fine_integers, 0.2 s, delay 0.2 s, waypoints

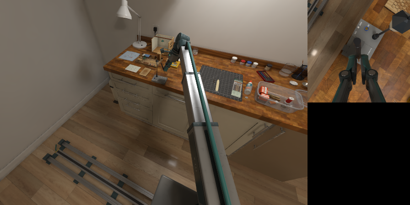R 798 462 119, -20 36 -91, 82 57 4, 6. Camera 25 203 665, 59 27 -76, 42 -91 0
79783,46188,11938,-12677,-24624,-3252,643

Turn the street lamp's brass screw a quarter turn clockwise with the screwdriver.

77621,51204,9656,-10594,-21975,-6238,0
